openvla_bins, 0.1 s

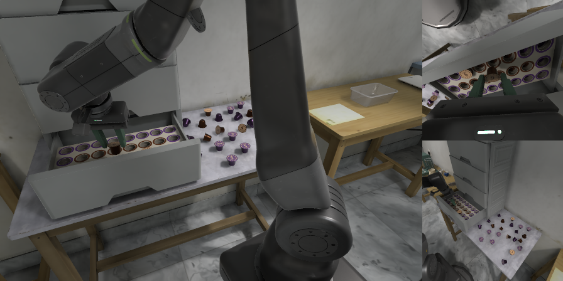R -252 4 637, -3 64 77, -100 5 -7, 36. Base. Camera 536, -1 -82 -57

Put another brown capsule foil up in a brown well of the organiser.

128 129 128 128 128 128 80 128 128 128
